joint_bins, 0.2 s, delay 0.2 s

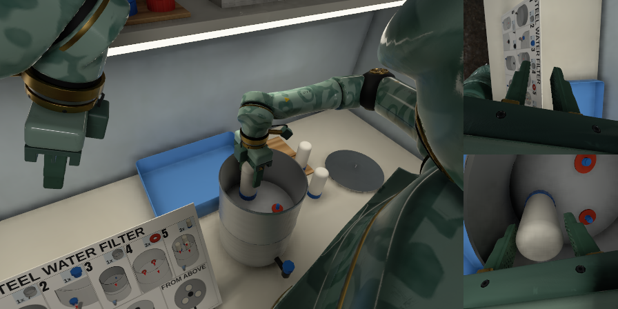R joints 75 45 -86 111 -138 105 138, 410 -192 234, 0 0 -100, -97 26 0, 60. L joints 132 34 -103 111 -122 127 90, 416 192 522, 26 33 -91, 88 -46 9, 28. Torso joints 455. Base. Camera 91 195 784, 51 -51 -69, -68 -73 3

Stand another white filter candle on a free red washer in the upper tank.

140 130 131 134 134 140 125 138 128 128 128 128 128 128 128 65 128 128 128 128
